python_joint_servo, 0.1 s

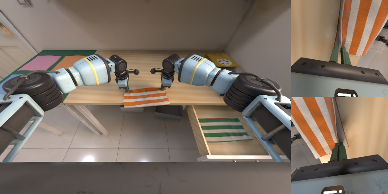R joints 106 16 -90 59 82 -75 -47, 649 -115 820, 11 8 -99, 99 0 11, 2. L joints 108 18 -94 61 84 -73 -46, 643 123 817, 10 -7 -99, -100 1 -10, 10. Torso joints 404. Base. Head 0 52. Camera 190 0 1302, 62 0 -78, 0 -100 0
right.servo_j([1.849, 0.286, -1.573, 1.032, 1.423, -1.301, -0.821])
right.gripper.move(0.002)
left.servo_j([1.876, 0.315, -1.636, 1.073, 1.470, -1.277, -0.806])
left.gripper.move(0.010)
torso.move(0.404)
base.move(0.000, 0.000, 0.000)
head.move(0.000, 0.899)

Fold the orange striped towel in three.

right.servo_j([1.848, 0.289, -1.573, 1.042, 1.421, -1.301, -0.813])
right.gripper.move(0.000)
left.servo_j([1.888, 0.300, -1.659, 1.042, 1.493, -1.262, -0.823])
left.gripper.move(0.006)
